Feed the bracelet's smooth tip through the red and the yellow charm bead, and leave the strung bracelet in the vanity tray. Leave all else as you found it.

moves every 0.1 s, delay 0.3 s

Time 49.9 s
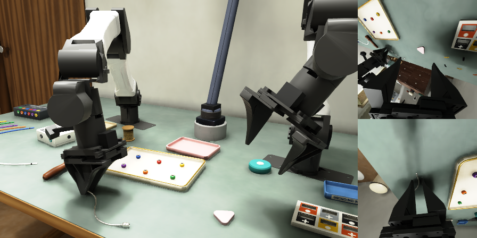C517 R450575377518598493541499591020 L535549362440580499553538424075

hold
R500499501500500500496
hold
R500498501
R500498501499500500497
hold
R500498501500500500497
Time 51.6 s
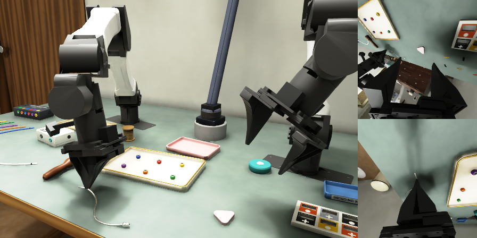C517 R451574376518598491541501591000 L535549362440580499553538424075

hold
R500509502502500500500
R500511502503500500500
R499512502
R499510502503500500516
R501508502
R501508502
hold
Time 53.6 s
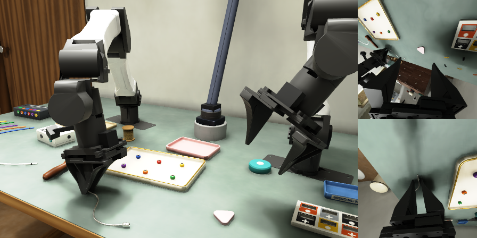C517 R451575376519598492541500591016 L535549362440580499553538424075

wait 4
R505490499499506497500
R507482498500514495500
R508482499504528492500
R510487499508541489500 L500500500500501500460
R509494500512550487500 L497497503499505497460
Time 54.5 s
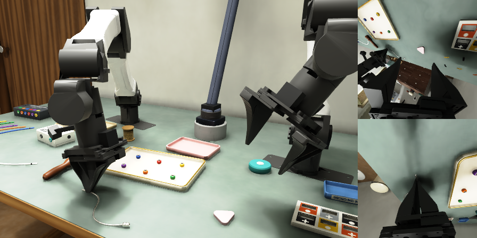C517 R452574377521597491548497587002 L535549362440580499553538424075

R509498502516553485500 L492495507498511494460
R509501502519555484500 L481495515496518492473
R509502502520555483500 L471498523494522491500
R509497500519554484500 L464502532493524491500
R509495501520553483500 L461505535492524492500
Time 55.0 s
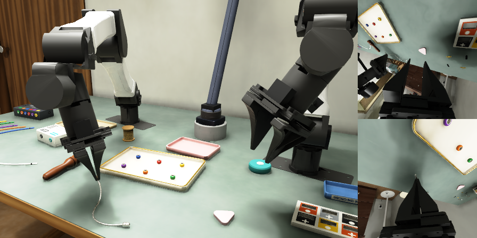C517 R456569377531594488591474533002 L532548364444583503547535419025

R509494504522552483500 L459508537491523493500
R508490503522552483500 L458509537490522495500
R508490502524551483500 L458511537490521497500
R508492501525550483500 L458513537490521498500
R507495501526547484500 L458516537491520498500
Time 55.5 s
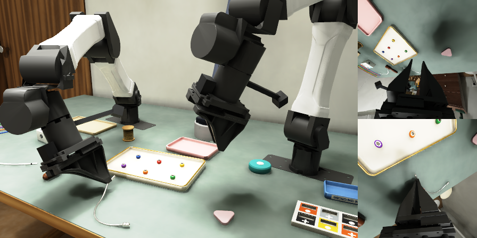C517 R461569378545589488568457440002 L515551381459590513514520403024

R506497502525543485500 L459518537491519499500
R504498501522535488500 L462520534491518501500
R502497501517527490500 L465522530492516501500
R501496499510518493500 L471521523495510501500
R500494498505512496500 L477519517
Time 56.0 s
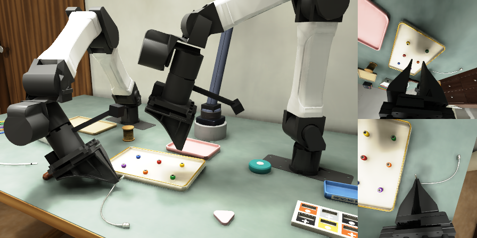C517 R465571380556582487493489401002 L496559399467594512481505402024

R499495498502506498500 L486515511
L491512506499501500500
L495507502
hold
hold
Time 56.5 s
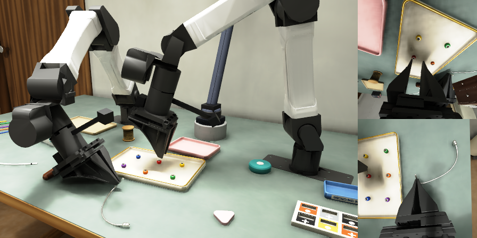C517 R466572380559580487471506405002 L487568409468594511469500405024

hold
R500495500 L497501500
R500497500500501500500 L497499500499500501500
hold
hold
L497505504502500500500
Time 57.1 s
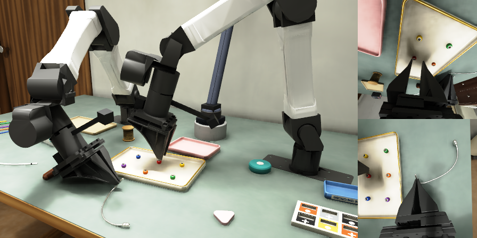C517 R466572381559580487471506405002 L487568409469594511469501405024

L497511507504500500500
L496514508505500501500
L497515507504500501500
L499515506503500500500
L501514503502500500500
L502511502
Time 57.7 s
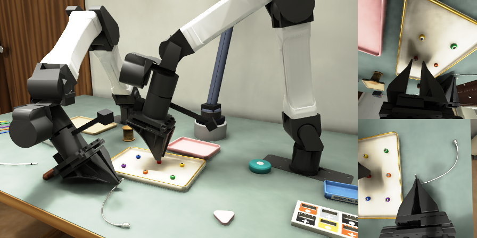C517 R466572381559580487470506405002 L485570410467593514469504405024

L502509503
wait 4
L501506502501500500500
L499504501501500501500
hold
hold
L501507502501500500500
L502508501501500499500
L502509500
hold
hold
L502508501501500498497
hold
L502508501501501499497
hold
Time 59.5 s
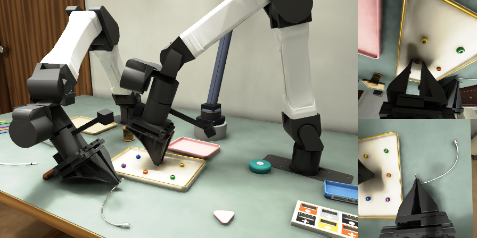C517 R466572381559580487470506405002 L485573411466593516468505405024

L502509502501500498497
hold
L502508501501500498497
hold
L503509501501500498497
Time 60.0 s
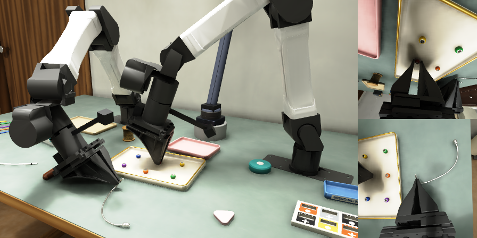C517 R466572381559580487470506405002 L485573411466593516468504405016

hold
hold
hold
hold
hold
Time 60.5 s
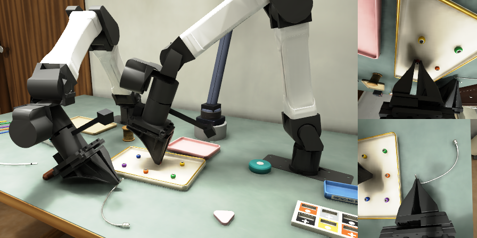C517 R466572381559580487470506405002 L485573411466593515468504405011

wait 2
L506498498502500500500
L508487492504500503500
L506478483507498509500
L500472476509497515500
R500494499498501498500 L493474471510497519500
R501492499497502497500 L489478469509498521500
R502491499497502496500 L487484467508498521500
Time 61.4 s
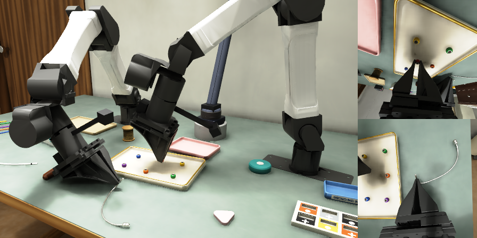C517 R466572381559580487470506405002 L486569406460589520470508405011

R502490499497502496500 L486487466507498521500
R501489498496502497500 L484494466505499520500
R501489498496502497500 L482501468504499518500
L480506476503499514500
R499492498497501498500 L481510484502499510500
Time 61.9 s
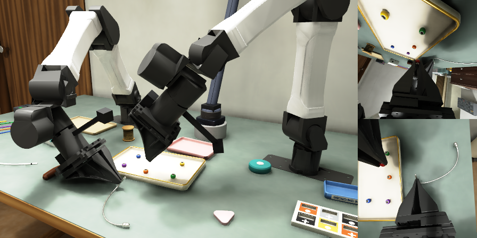C517 R467571381562577484469505405002 L480560389430566528472511405011

L485509491501499505500
R499492499 L488506496500499502500
L492504498
hold
R499493498
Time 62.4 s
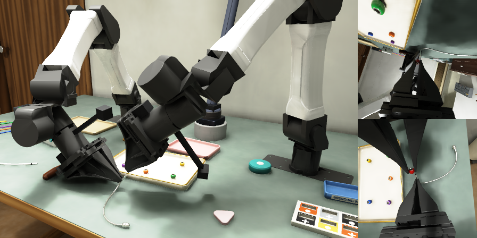C517 R467570381563575483469504405002 L472562381421554528471508405011

L494496498499500502500
R499494498 L496496498
R500496499 L497496498
R500496499498500500500
hold
hold
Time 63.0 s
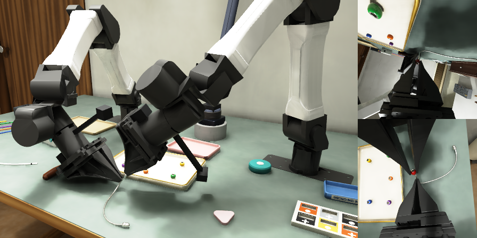C517 R467571381563575483469504405002 L472563381421554528472509404011

R498498498499500501500 L497497498497502502500
R498501499500500502500 L498498498495504502500
R498501499 L498498499495503502500
hold
hold
hold
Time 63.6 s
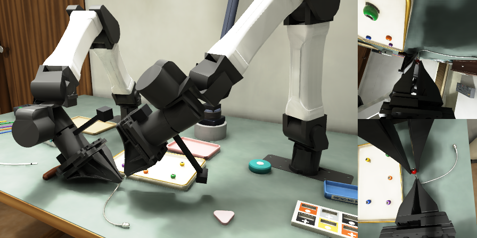C517 R468571381563576483469504405002 L472563381421554529469505405011

hold
hold
R500499499500500500500
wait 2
R501496499500501498500
R503493498500501496500
R506491498500501494500
R505491498500501495500
R503492498500501496500
L499498499
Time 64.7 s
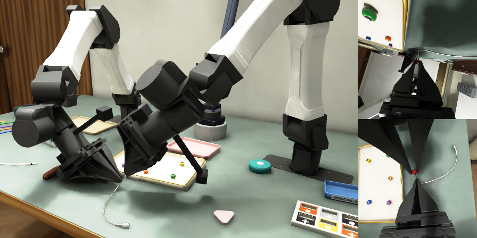C517 R468570381565574483469505405002 L472563381421554528469504405011

R502494499499501497500
hold
hold
hold
R501497500500500499500
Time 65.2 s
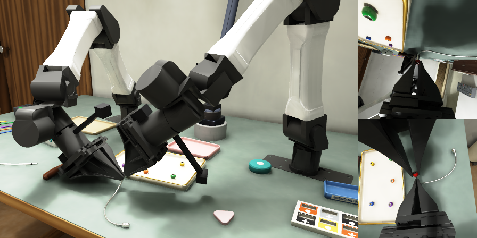C517 R469569380567572482468506405002 L472563381421554528469504405011

hold
hold
hold
L499498499499500501505
hold
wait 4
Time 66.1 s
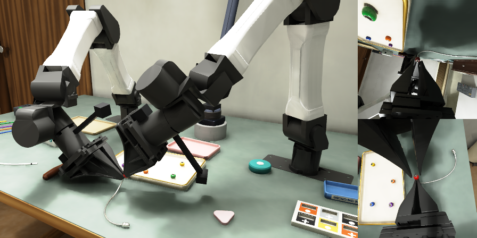C517 R469569380567572482468506405002 L472563381421554528469504405016

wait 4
L499498500499500501484
hold
L499498499
hold
hold
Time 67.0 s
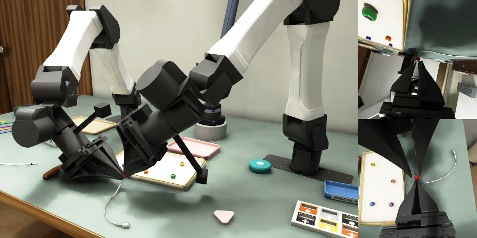C517 R469569380567572482468506405002 L472563381421554528469504405010

hold
hold
hold
R501496500499500499518
hold
hold
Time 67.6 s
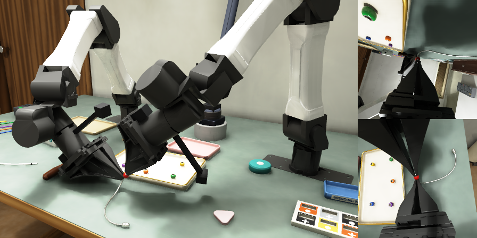C517 R469569380567572482468506405002 L472563381421554528469504405003

hold
hold
hold
hold
hold
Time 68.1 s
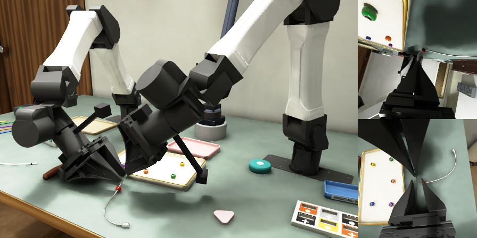C517 R469569380567572482468506405020 L472563381421554528469504405003

hold
hold
R499499501498498501500 L499497501499503502500
R497501502497497503500 L498496503498506503500
L498496504
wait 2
R499500500500499501480
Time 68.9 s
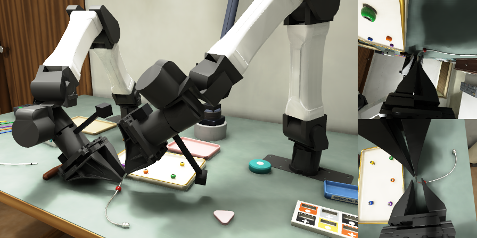C517 R468569381566573482470503405020 L471563381421553531465502406003

hold
hold
hold
hold
hold
